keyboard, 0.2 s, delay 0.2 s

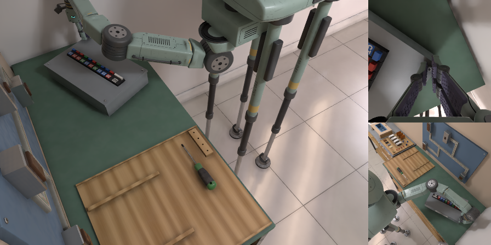R -452 826 1106, 0 100 0, 4 0 100, 7. Base. Camera 923, -1 80 60, 100 1 0

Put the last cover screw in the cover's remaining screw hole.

> d2 w2 e24 x7
